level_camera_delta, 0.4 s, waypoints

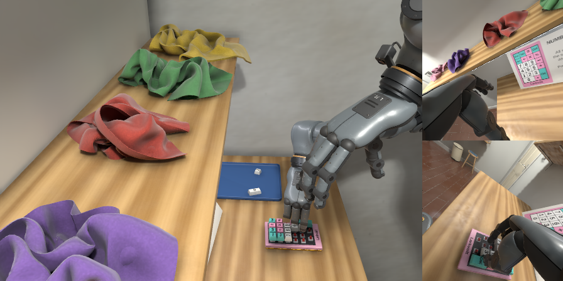R 209 661 798, 0 100 5, -37 5 -93, 12, tips 17 26 123, 25 66 125, 6 44 75, -13 40 66. L 181 322 482, 0 100 0, 95 0 32, 96, tips 17 13 122, 29 -106 123, 6 -107 125, -18 -107 121. Camera 715, -1 47 88, 100 3 0

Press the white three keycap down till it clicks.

R497502491470499503497t500502501i500499500m500500500r500500500 L500500501500500500500
